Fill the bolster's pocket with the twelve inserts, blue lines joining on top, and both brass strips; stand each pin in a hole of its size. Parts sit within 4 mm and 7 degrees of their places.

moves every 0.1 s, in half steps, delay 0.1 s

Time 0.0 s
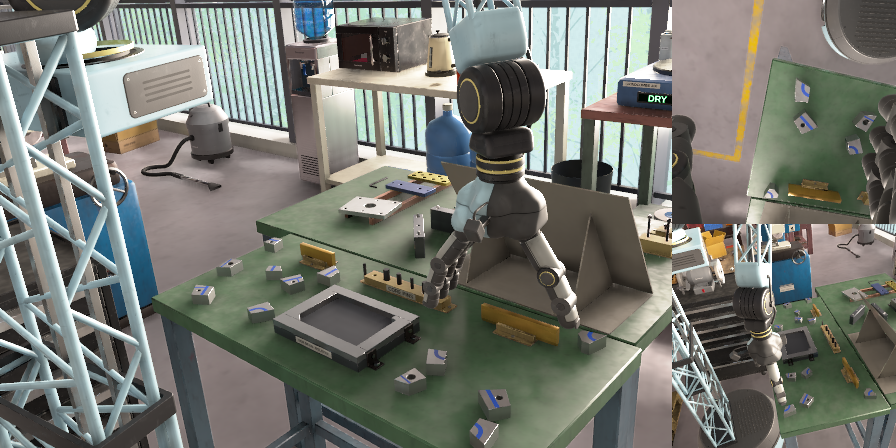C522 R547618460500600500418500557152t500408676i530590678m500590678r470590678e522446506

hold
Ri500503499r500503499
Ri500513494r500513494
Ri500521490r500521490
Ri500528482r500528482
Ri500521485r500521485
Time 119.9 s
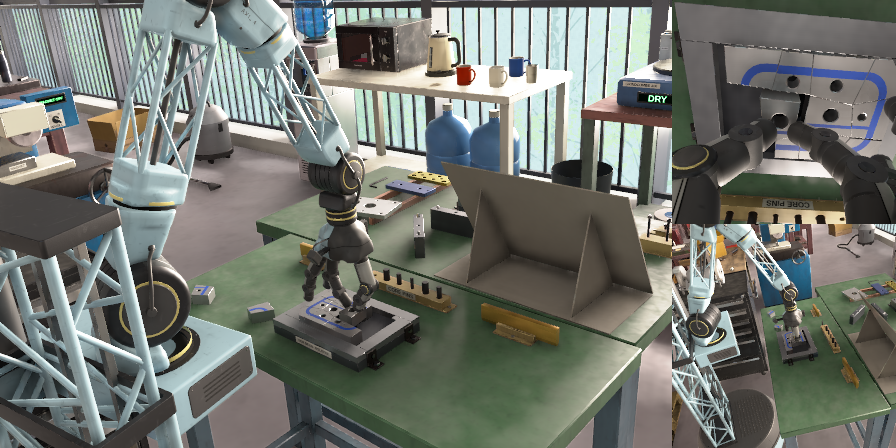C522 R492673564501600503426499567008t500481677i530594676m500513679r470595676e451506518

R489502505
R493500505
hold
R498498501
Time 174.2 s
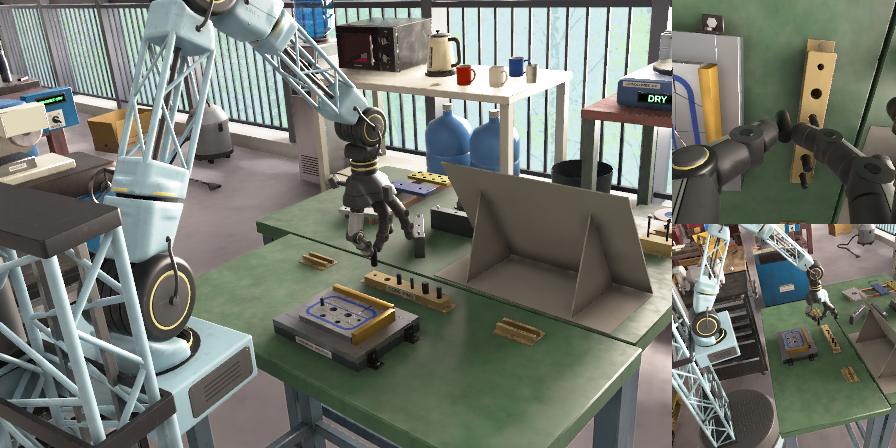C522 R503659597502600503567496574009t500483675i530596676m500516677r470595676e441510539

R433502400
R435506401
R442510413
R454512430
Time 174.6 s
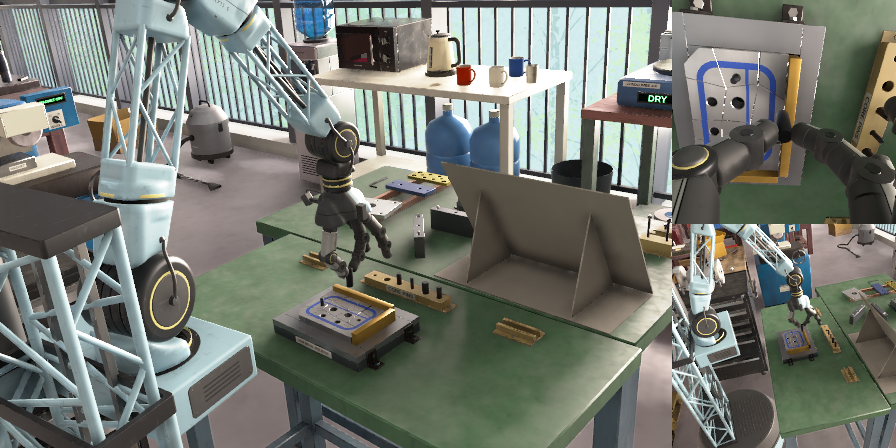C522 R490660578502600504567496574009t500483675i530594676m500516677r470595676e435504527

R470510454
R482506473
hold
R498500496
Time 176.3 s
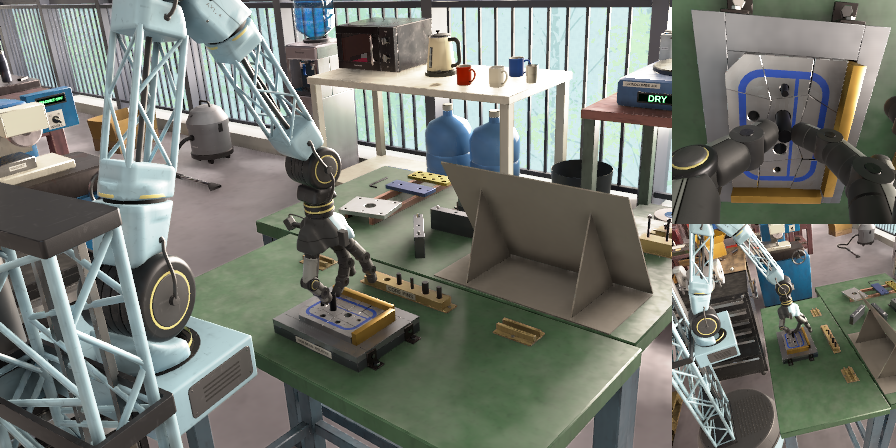C522 R482669571503600503568496573009t500483675i530594676m500516677r470595676e434503526

R500502500
R500508500
R500516500
R500520500e507508521
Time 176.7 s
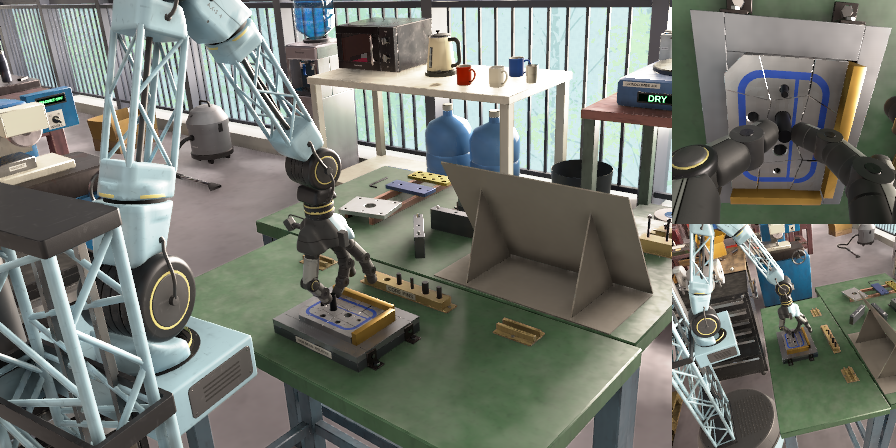C522 R482670571503600504568495573009t500483675i530594676m500516677r470595676e435504528

R500518500e506506519
R500510500e505504511
R499504498
hold
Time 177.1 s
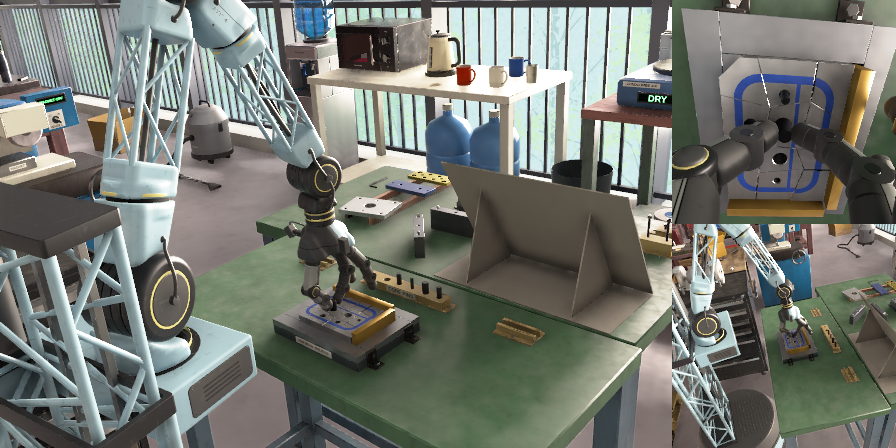C522 R482673571503600503568496573009t500483675i530594676m500516677r470595676e436505531

R500500500
hold
Rt500510496m500485494
Rt500503499m500495498
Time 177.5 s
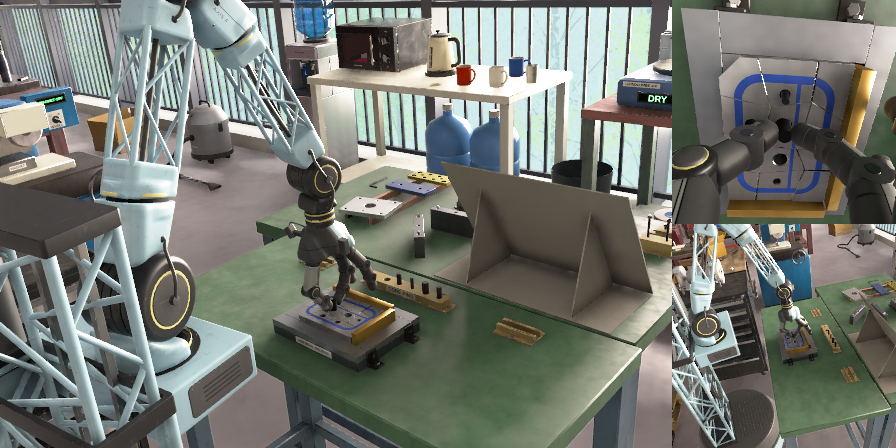C522 R482674571503600503568496573009t500483675i530594676m500516677r470595676e436505531

Rt500499500m500501500
hold
Rt500499500
Rt500499500m500500499
Rt500497500i500502499m500502500r500502499
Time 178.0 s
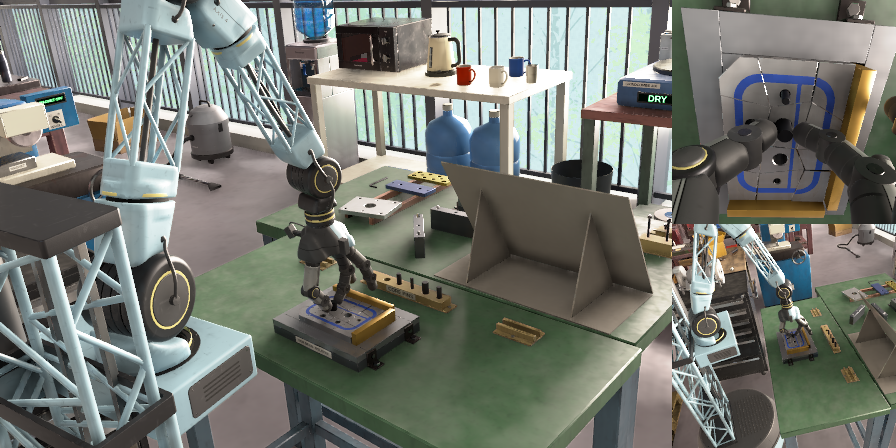C522 R482674571503600503568496573013t500481676i530594676m500518678r470595676e436505531

Rt500496500m500503500
hold
Ri500512494m500501500r500511494
Ri500516492r500516491
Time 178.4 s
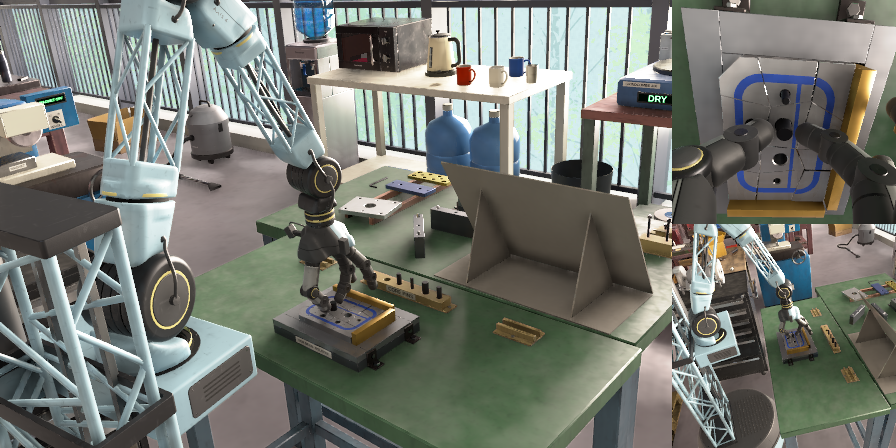C522 R482673571503600503568496573019t500478676i530597674m500521678r470598674e436505531

R500498500t500499500i500521488r500521487
R500492500i500515490m500501500r500517489
R506476504i500513490r500513491
R514462512t500498500i500509493m500502500r500508494
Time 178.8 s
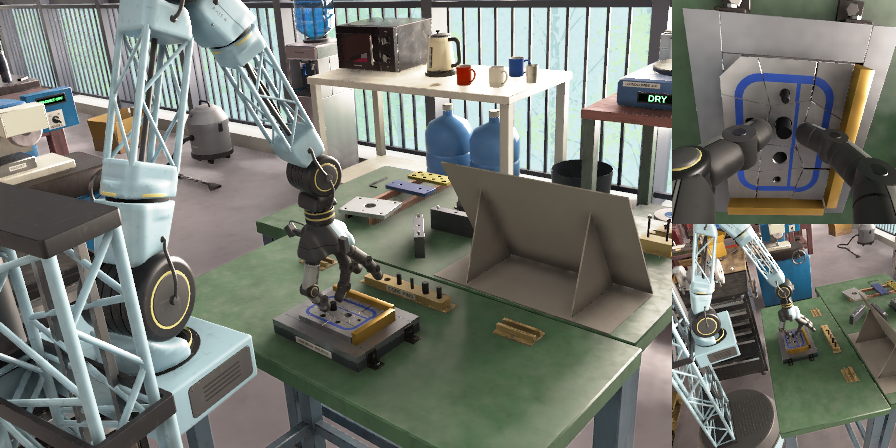C522 R483671571503600503568496574020t500477676i530618662m500521678r470620661e434504529

R532464530t500496500m500503500
R550474548r500502498
R573488567
R587496579t500499500
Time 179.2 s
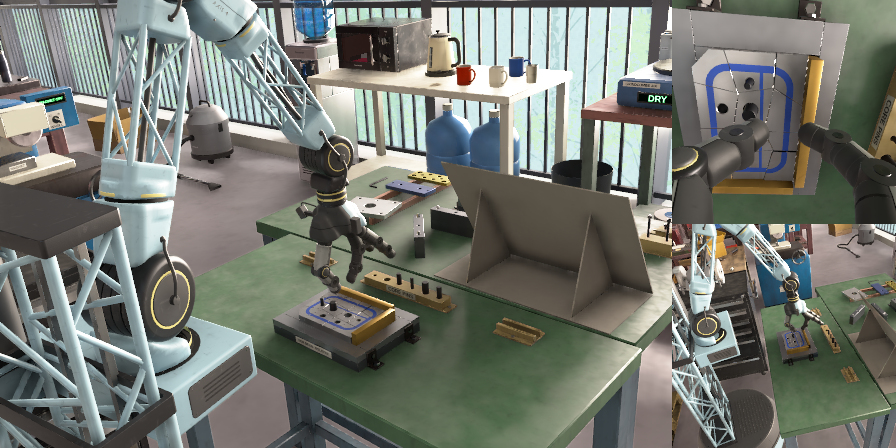C522 R493665581503600503568496573026t500474676i530624657m500523678r470624657e437506532

R594504585
R592510585
R582518577
R567522563
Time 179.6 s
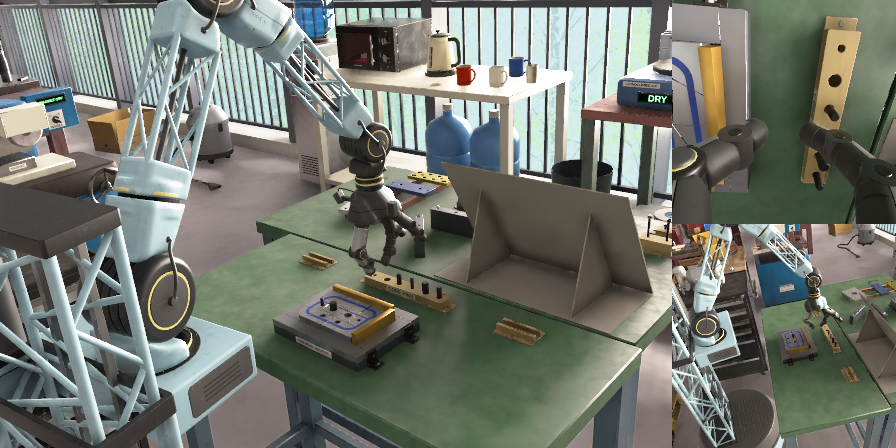C522 R512667600502600503568497573027t500473676i530624657m500524678r470625657e448515547

R546518544
R528512525
R513504510
hold
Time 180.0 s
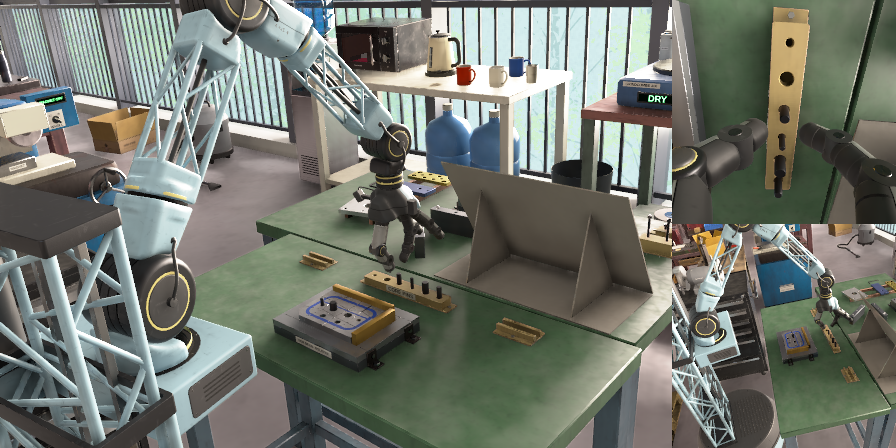C522 R520670606502600503568496574027t500473676i530624657m500524678r470625657e453520553

hold
R498500501500500500500
hold
hold
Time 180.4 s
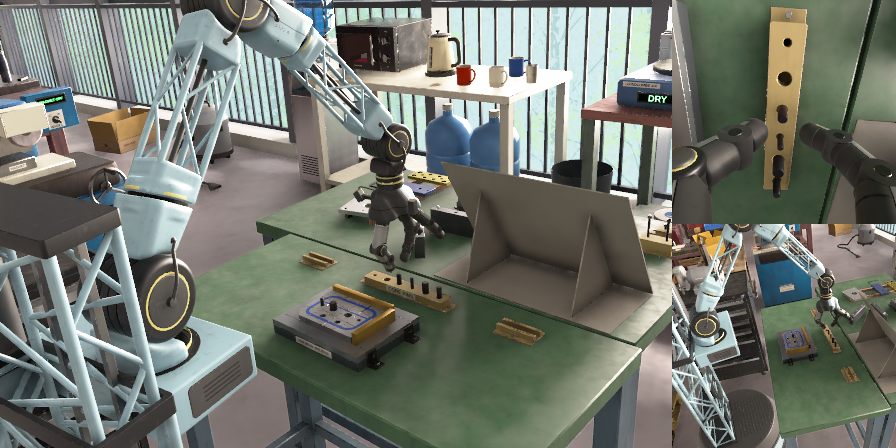C522 R519670607502600503568496574027t500473676i530624657m500524678r470625657e453520553

R501510497t500501500
R501522497500498500500t500503499m500496499r500499501
R502532499t500501500m500500501r500501500
R500536500t500502499m500497499r500499501
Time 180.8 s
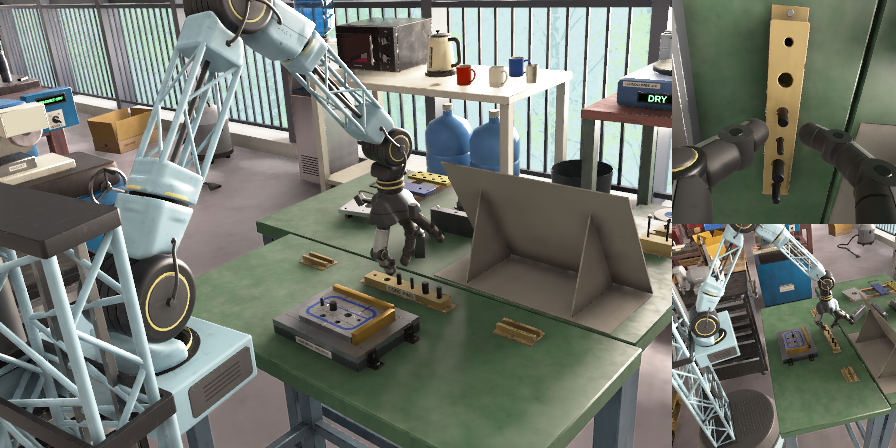C522 R520674606502600503567496574024t500475675i530624657m500522677r470625657e455522554

R500528500t500500501m500501501r500500499
R499516498t500504500m500497500
Rm500497501r500502498
R500500500t500505500m500495500
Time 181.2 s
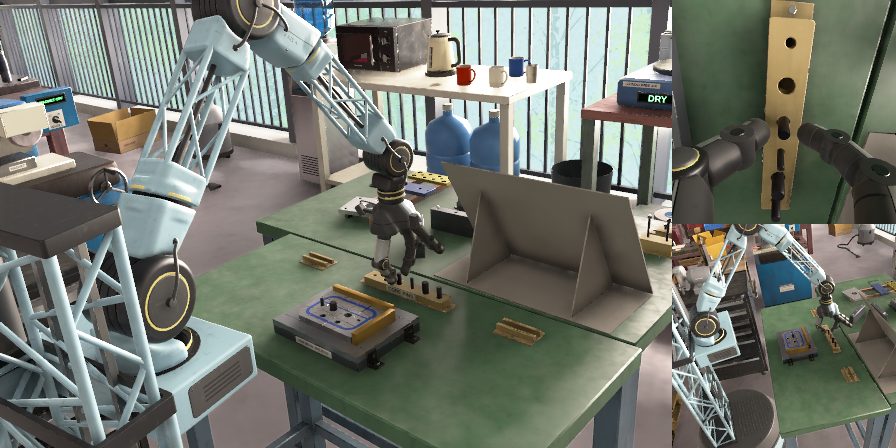C522 R520678606502600503567496574020t500477676i530624657m500521678r470620661e457524556

Rt500505500m500495500
Rt500504500m500495500
Rt500505500m500495500
Rt500504500m500495500
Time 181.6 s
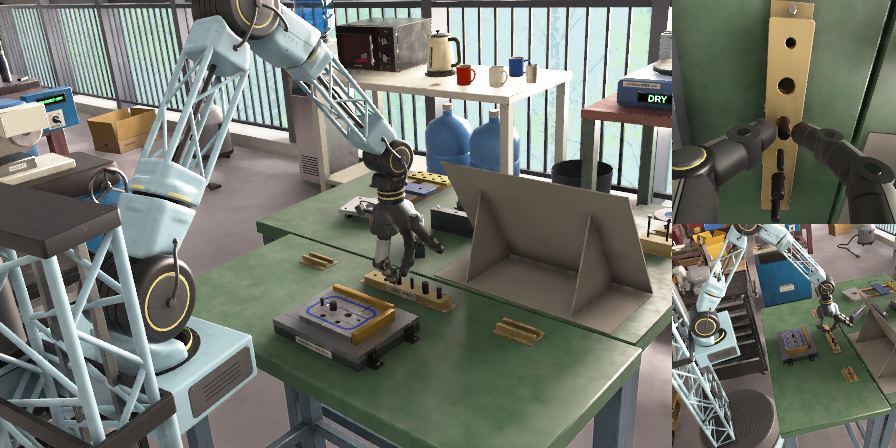C522 R520678606502600503567496574010t500482676i530624657m500515678r470621660e457524556

Rt500504500m500495500
Rt500503499m500494498
Rt500508497i500497503m500486494r500499500
Rt500513494i500492506m500479489r500495504
Ri500491507m500479490r500492506
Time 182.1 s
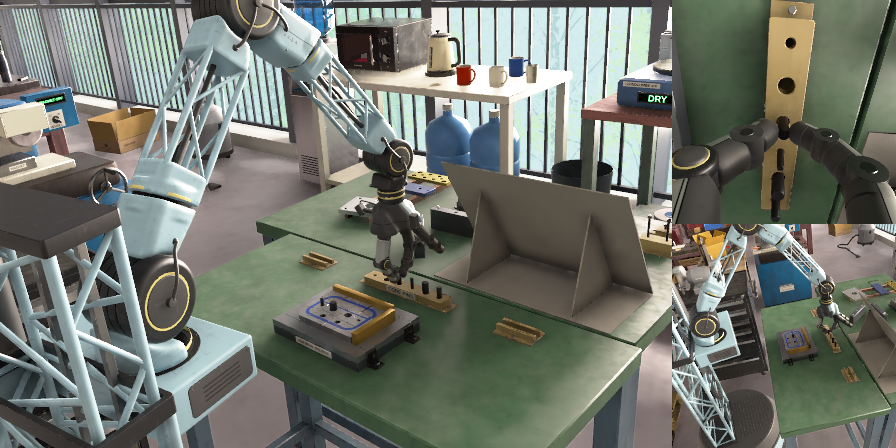C522 R520678606502600503567496574007t500483676i530624658m500514678r470621660e457524556

Rt500514494i500490508m500478490r500494505
Ri500494504r500496503
Ri500497502r500498501
hold
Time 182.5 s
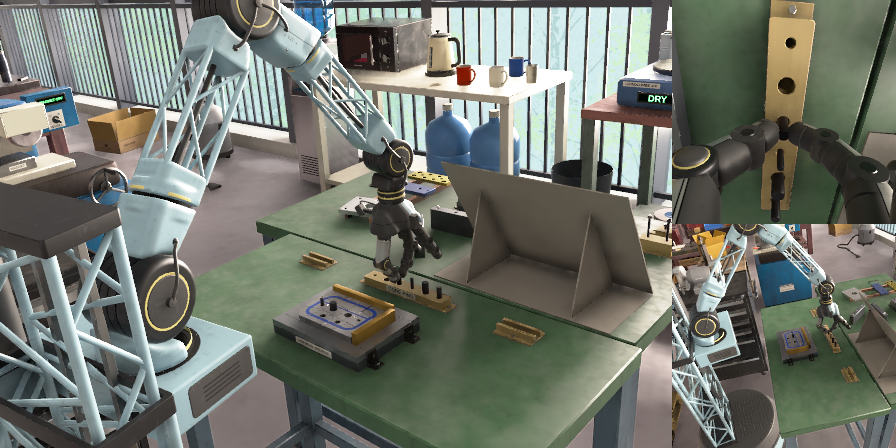C522 R520678606502600503567496574005t500484675i530610669m500513678r470610669e457524556

R500498500i500496503
R500488500r500496502
R499472498i500497502r500494503
R499448498i500501499r500494503
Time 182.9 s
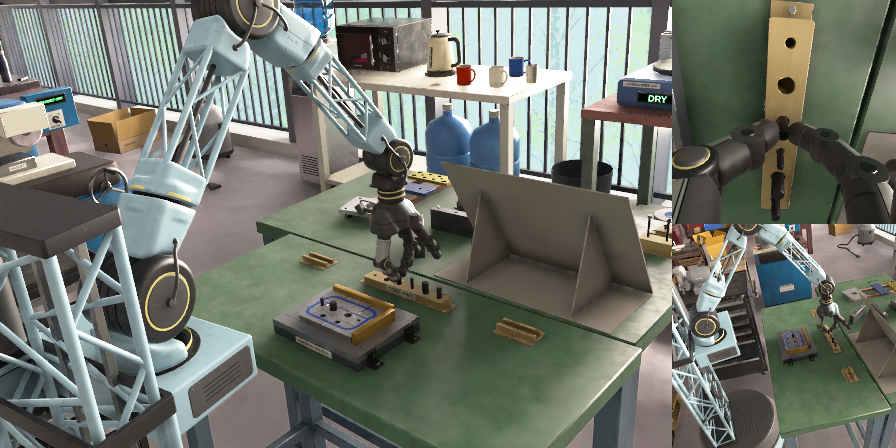C522 R520676606503600503567496574005t500484675i530606671m500513678r470607671e456523555

R500430500r500494503e470472476
R502422499i500501499r500494503e467470473
R500426500i500497501r500494503
R502444499
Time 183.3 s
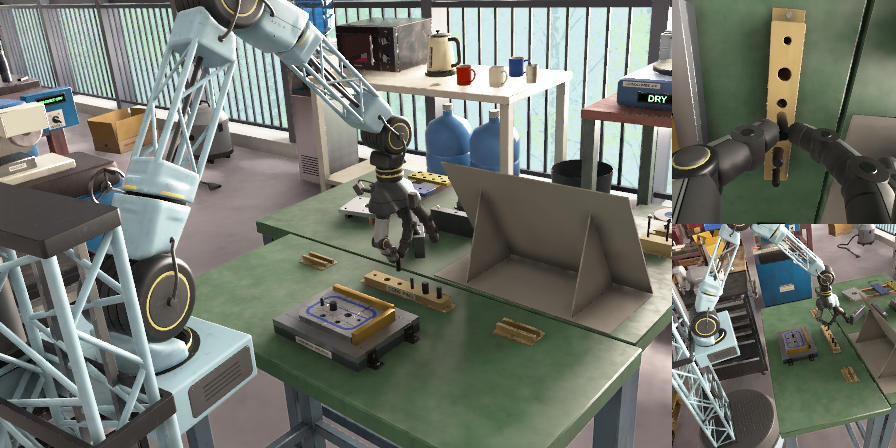C522 R520662606503600504567496574005t500484675i530607671m500513678r470599674e449516548

R499464498i500495503r500496502
R490486491500494500500i500494503
R478496479500484500500
R458500457501472502500
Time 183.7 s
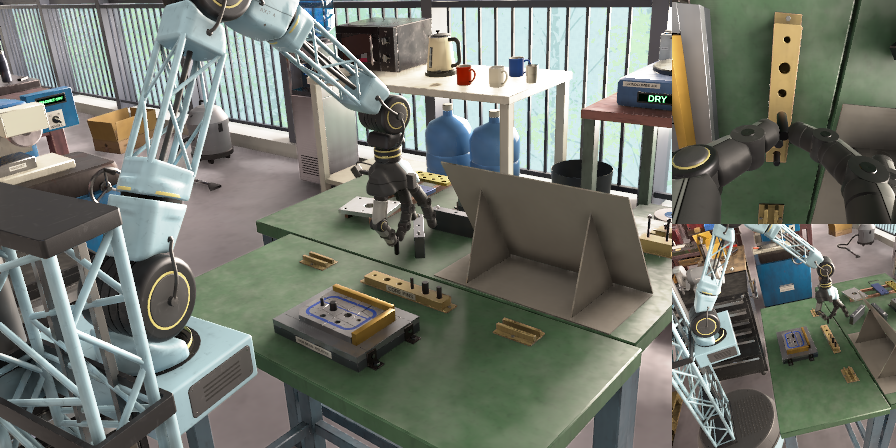C522 R518655605503600504564496576005t500484675i530601674m500513678r470595676e447513544

R440500438501460502500i500497501
R421498420500450500500i500497501
R411498411500442500500
R405504407498440501500
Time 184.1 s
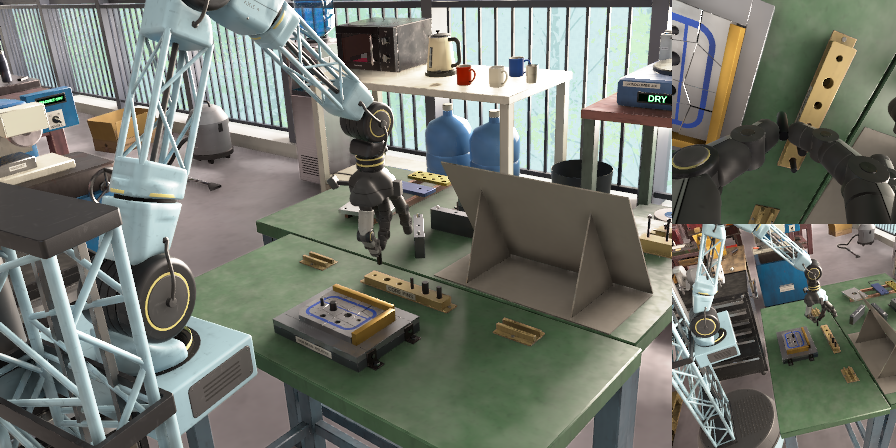C522 R504655590501600505536495593005t500484675i530596676m500513678r470595677e440505528

R408512408498440501500
R419524419498446501500
R433532433499456503500
R453530455499470503500
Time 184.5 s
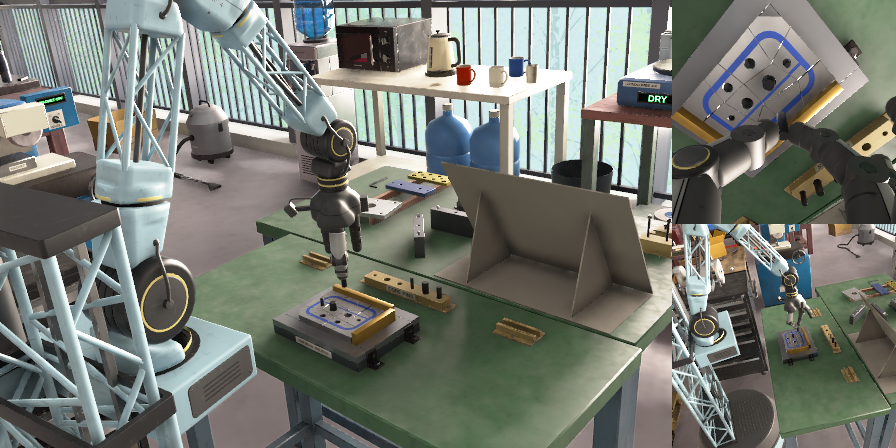C522 R485659571500600505494495600005t500484675i530595676m500513678r470595677e433500515

R471520473498482501500
R486508488498492501500
R497502497
R502500499
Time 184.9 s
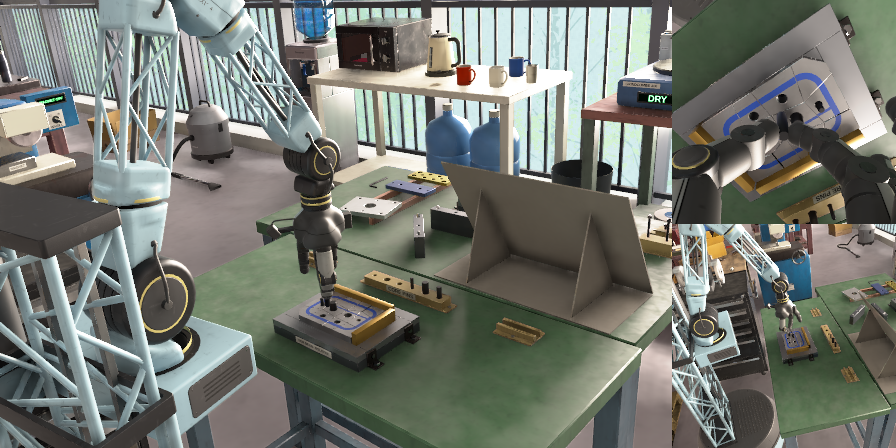C522 R480662565499600504482495598005t500484675i530595676m500513678r470595677e432500514

hold
R500500500
R493502499
R484508498502500499500
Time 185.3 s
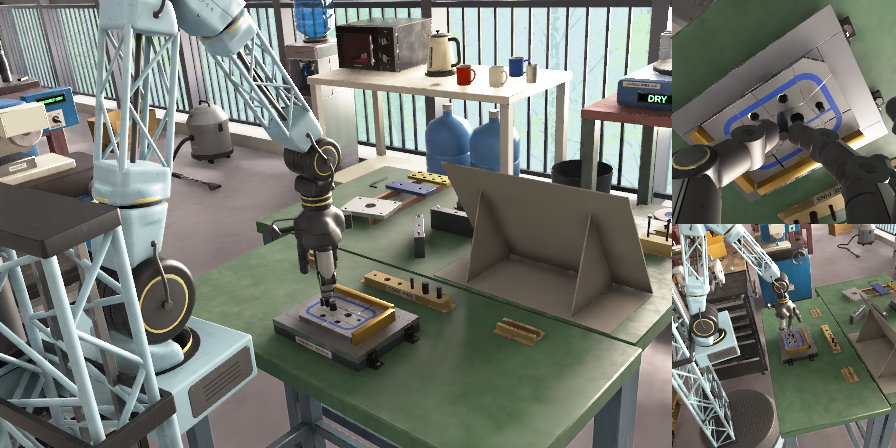C522 R480663565499600504482496598005t500484675i530595676m500513678r470595677e433500515

R485518500
R490528498502500499500
R497526499
R498516501
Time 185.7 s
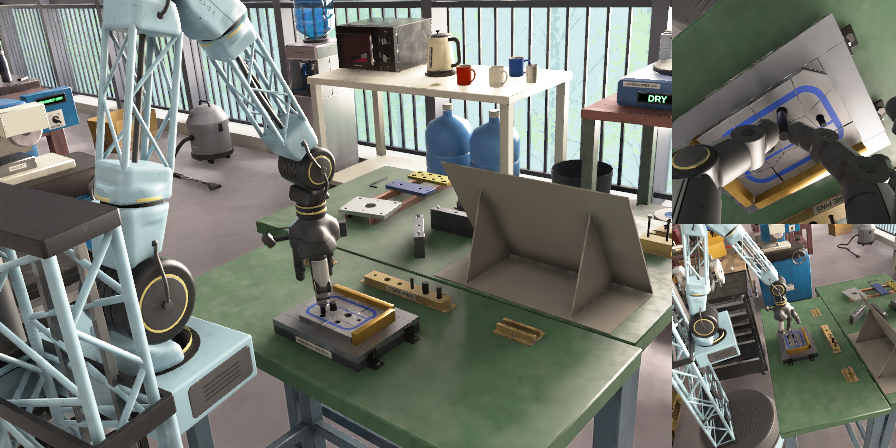C522 R478668565499600505482495598005t500484675i530595676m500513678r470595677e435501517

R498506501
hold
hold
R500504500
R500508500
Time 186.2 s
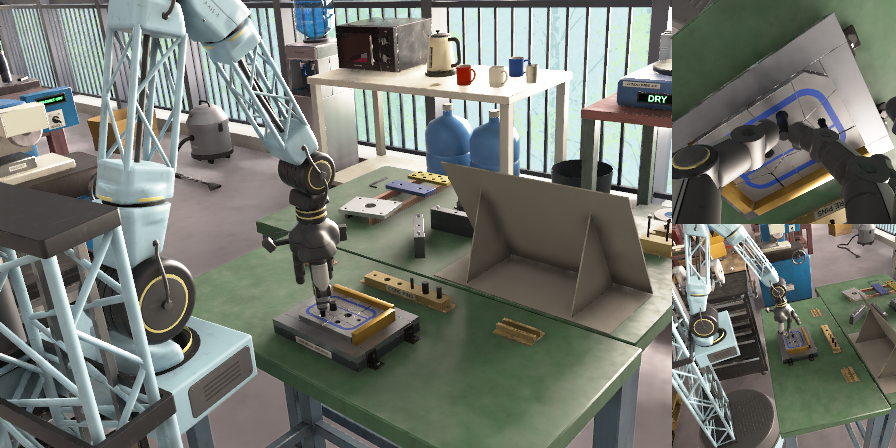C522 R477669565499600506482494598005t500484675i530595676m500513678r470595677e435501518

R502516499
R500520500
R500516500
R499510498
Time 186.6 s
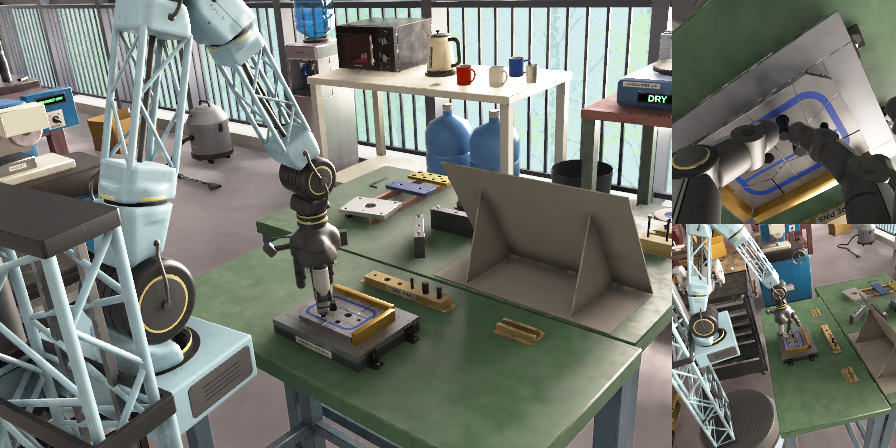C522 R477672565499600506482494598005t500484675i530595676m500513678r470595677e438502521

hold
R500502500
hold
hold
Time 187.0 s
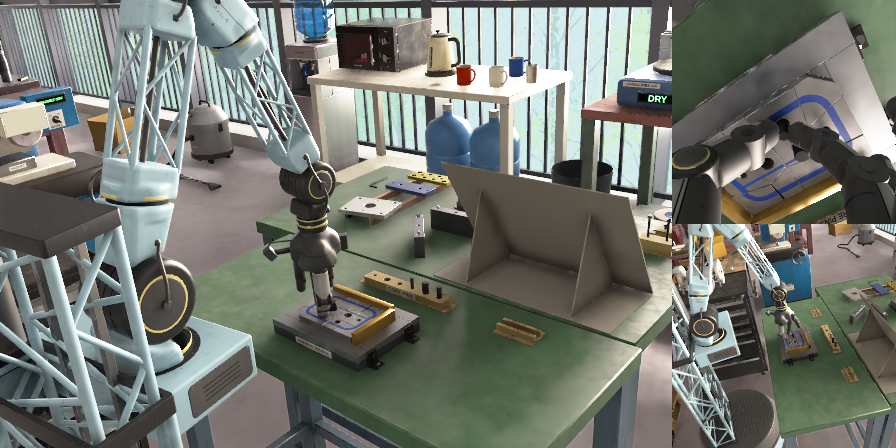C522 R477673565499600506482494598006t500484676i530594676m500513678r470595677e439503522

Rt500511496i500499500m500484493
Rt500504499i500499500m500494498
Rt500499500i500501500m500501500
Ri500501500
Rt500499500
Rt500499499m500500499
Rt500497499m500502499
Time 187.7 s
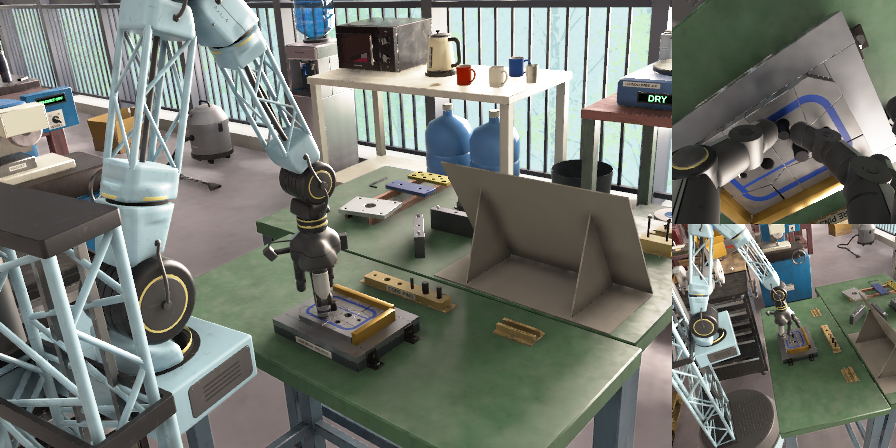C522 R477673565499600506482494598010t500482676i530596676m500515678r470595677e439503522

Rt500496499m500503499
Rm500503500
Rt500498501i500513493m500503501r500514493
Ri500517491r500517491
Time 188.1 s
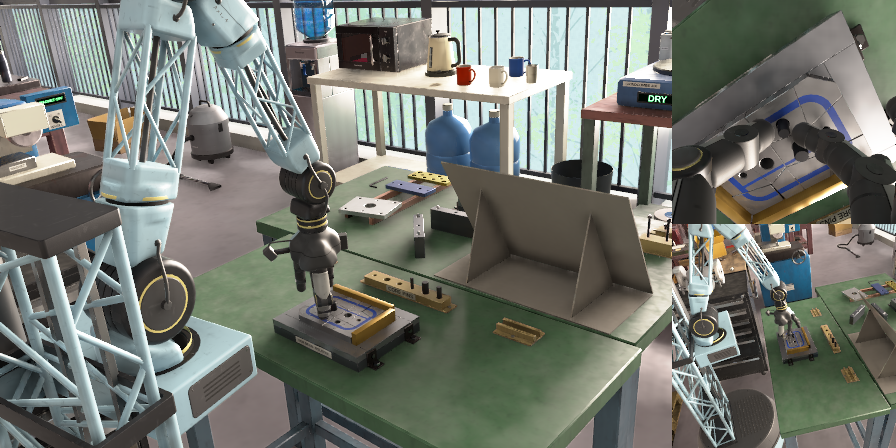C522 R477673565499600506482494598016t500479675i530597675m500518678r470597676e439503522

R500498500i500517490r500517490
R503494501i500516489r500513491
R505480502500504500500i500512491r500511492
R511466506500508500500t500499500i500510492m500502500r500511491
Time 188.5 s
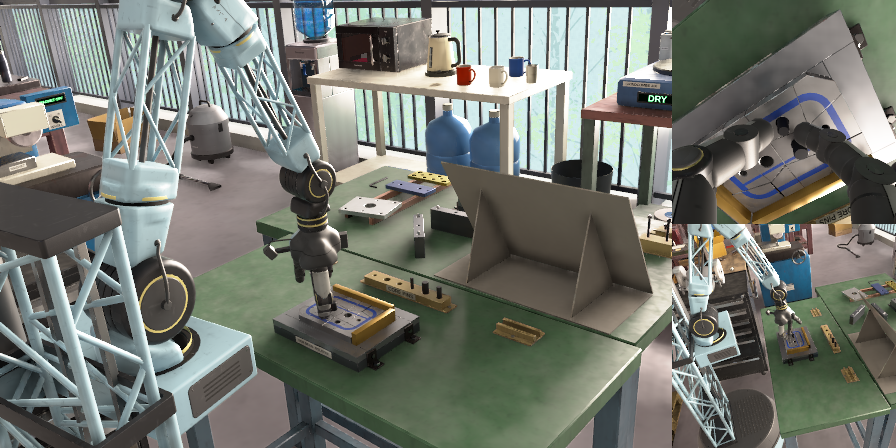C522 R478671565499600506483494598017t500478676i530619662m500519678r470616664e437502520

R527464519500514500500t500497500i500506495m500503500r500508493
R549470534500524500500m500503500
R572484548498536501500
R587494559498546501500
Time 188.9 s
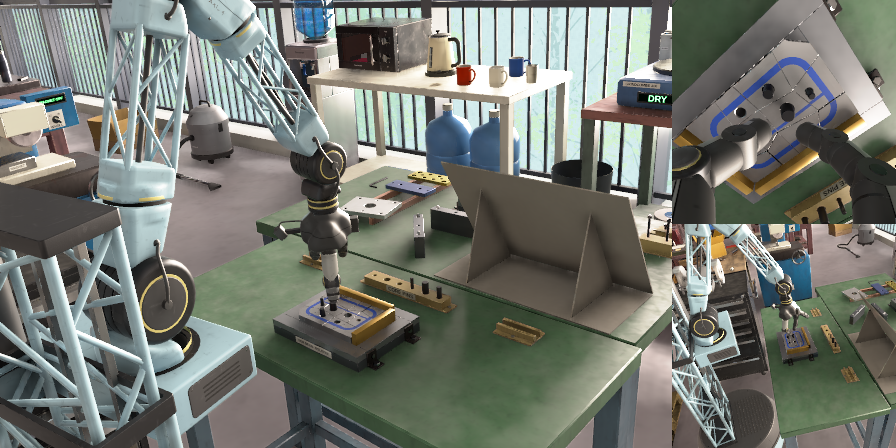C522 R488665572500600505502495600022t500476676i530624657m500522678r470624658e438503522

R599500567500552500500e538530571
R603502570500554500500
R603506570500554500500
R599512567501552497500
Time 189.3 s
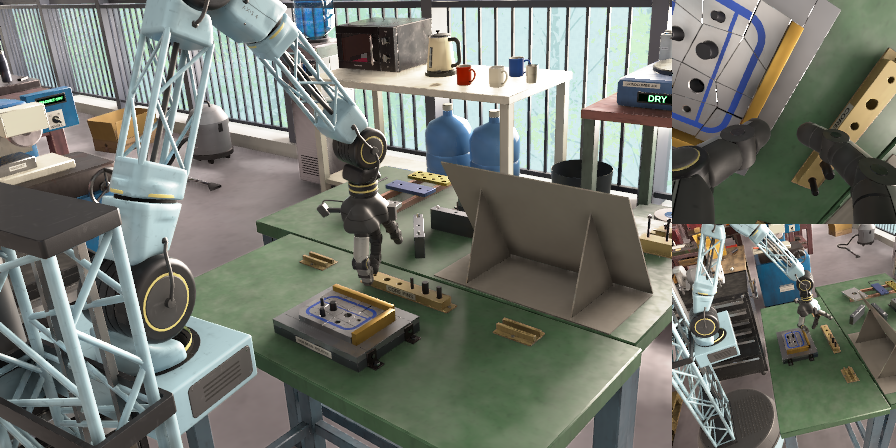C522 R509665588501600504541496591023t500476676i530625657m500522678r470624657e447511538

R587518557501544497500
R569520547501536497500
R548516532501526497500
R528510521502516499500
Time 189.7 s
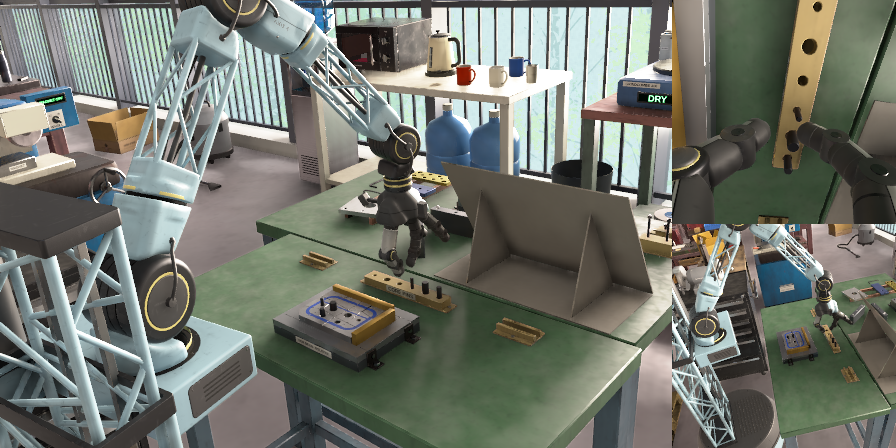C522 R524669598502600503564496577023t500476676i530625657m500522678r470624657e453518549

R512504508
R504502500
hold
hold
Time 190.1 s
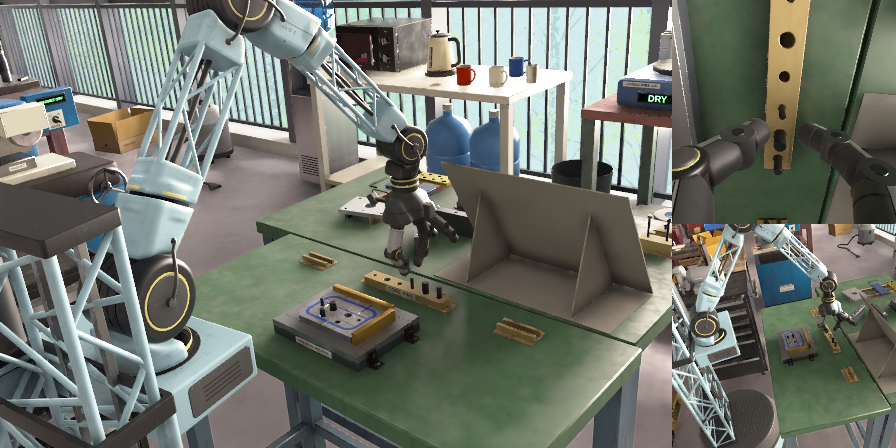C522 R527670600502600504567496574023t500476676i530625657m500522678r470624657e455521552

R498510501t500501500
R496522502
R498532501
R500536500t500502500m500497500
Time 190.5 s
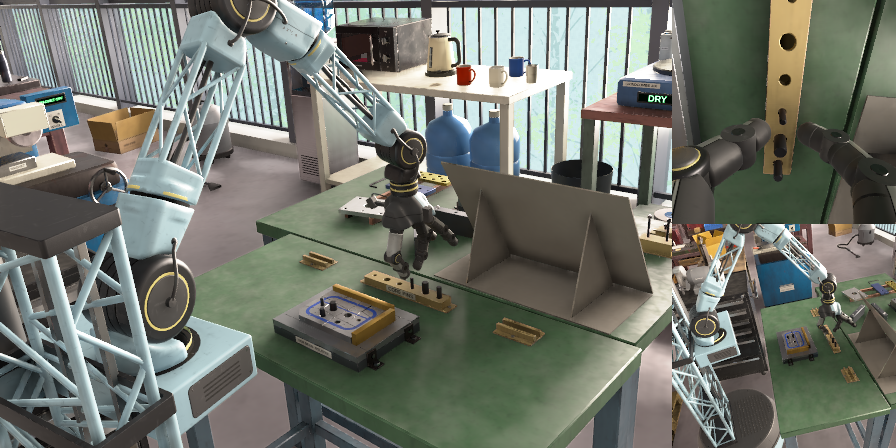C522 R526674600503600504567496574022t500476676i530625657m500522678r470624657e457522553

R500528500t500505500m500494500
R498516501t500505500
R498506501t500505500m500494500
Rt500505500m500494500
